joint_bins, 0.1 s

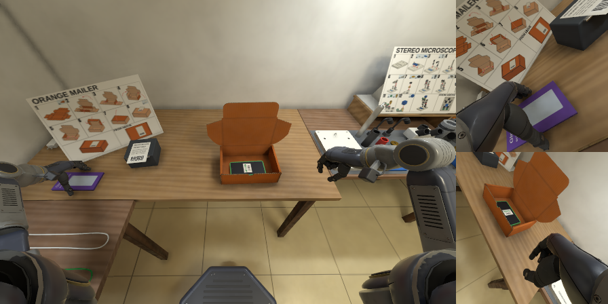R joints 84 54 -62 110 72 -89 -19, 422 -329 903, 0 0 -100, 87 50 0, 12, tips 15 28 124, 15 65 125, 6 43 75, -10 40 66, -22 39 60. L joints 73 55 -43 48 62 -67 -48, 482 623 773, 3 0 -100, -100 0 -3, 96, tips 15 12 123, 21 -106 124, 4 -106 126, -12 -107 122, -27 -102 104. Torso joints 501. Base. Head 0 48. Camera 111 1 1361, 67 0 -74, 0 -100 0

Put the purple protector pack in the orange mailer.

128 128 128 128 128 128 128 31 128 128 128 128 128 128 128 128 128 128 128 128 128 128 128 128 128 128 128 128 128 128 255 128 128 128 128 128 128 128 128 128 128 128 128 128 128 128 128 128 128 128 128 128
